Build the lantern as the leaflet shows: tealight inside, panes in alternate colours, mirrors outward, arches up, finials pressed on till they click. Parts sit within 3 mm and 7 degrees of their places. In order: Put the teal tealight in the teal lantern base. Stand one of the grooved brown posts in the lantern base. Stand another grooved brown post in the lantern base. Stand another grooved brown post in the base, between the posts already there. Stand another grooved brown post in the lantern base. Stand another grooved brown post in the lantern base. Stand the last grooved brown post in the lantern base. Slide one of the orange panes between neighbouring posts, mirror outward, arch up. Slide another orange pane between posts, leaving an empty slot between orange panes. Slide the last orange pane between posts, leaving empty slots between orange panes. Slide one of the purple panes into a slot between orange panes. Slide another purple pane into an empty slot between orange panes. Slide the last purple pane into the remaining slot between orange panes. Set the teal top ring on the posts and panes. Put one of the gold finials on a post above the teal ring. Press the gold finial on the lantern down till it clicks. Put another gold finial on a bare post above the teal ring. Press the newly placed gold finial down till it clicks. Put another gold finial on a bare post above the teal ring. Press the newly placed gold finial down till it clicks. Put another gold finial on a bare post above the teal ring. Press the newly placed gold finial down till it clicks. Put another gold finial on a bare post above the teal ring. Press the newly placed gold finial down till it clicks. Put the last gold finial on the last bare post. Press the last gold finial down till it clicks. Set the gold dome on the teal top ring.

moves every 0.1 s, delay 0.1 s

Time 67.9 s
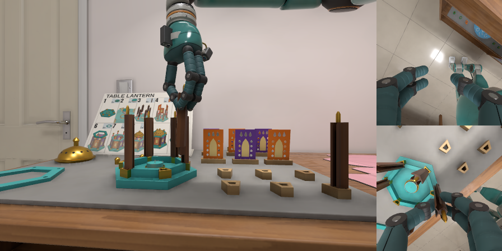C500 R494487330501600496558496419002t500490644i512509646m488509646e566436319 L402471245500600500591500542035t500527645i512475646m488475646e375442182 E475500

R480507497499520499500
R490514499500510500500
R497512500
R500505500
R500502500500500500500
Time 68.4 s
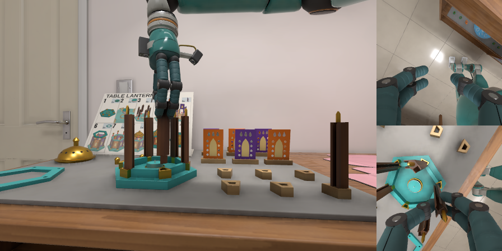C500 R488491329501600495541495409002t500490644i512509646m488509646e560437320 L402471245500600500591500542035t500527645i512475646m488475646e375442182 E475500

hold
R500500500
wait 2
R500502500498500499500
R500504499496500498500
R500505500497500498500
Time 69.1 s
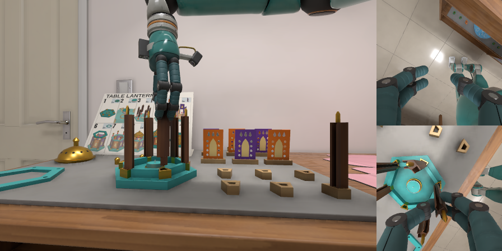C500 R488492329503600492541492409002t500490644i512509646m488509646e559438321 L402471245500600500591500542035t500527645i512475646m488475646e375442182 E475500

R500505500e499498499
R500505500
R500504500
R500505500
R500505500
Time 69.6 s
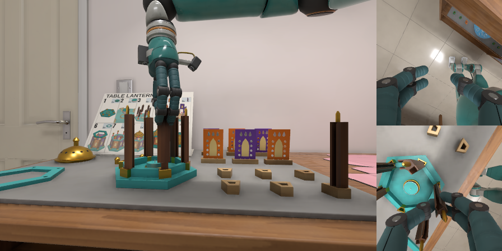C500 R488495329504600492541491409002t500490644i512509646m488509646e559438321 L402470245500600500591500542035t500527645i512475646m488475646e375442182 E475500

R500505500
R500505500
R500505500
R500504500
hold
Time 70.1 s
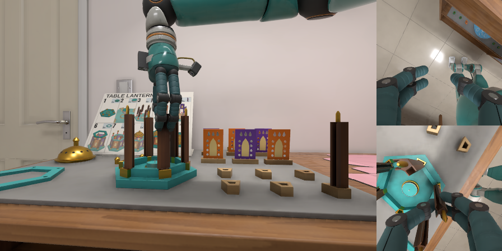C500 R488497329504600492541491409002t500490644i512509646m488509646e559439321 L402470245500600500591500542035t500527645i512475646m488475646e375442182 E475500

hold
Rt500513494i500488495m500489496
Rt500499500i500499500m500499500
Rt500499500i500501500m500501500
Rt500498500i500503500m500503500
Rt500497500i500504500m500504500
Rt500492500i500510500m500509500
Rt500486500i500513500m500513500
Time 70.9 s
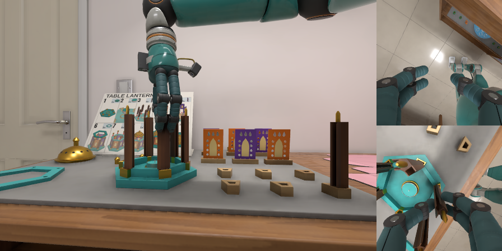C500 R488498329504600492541491409009t500486645i512512647m488512646e559439321 L402470245500600500591500542035t500527645i512475646m488475646e375442182 E475500

Rt500490501m500510500
Ri500506500
hold
Rm500501500
hold
R500499500
hold
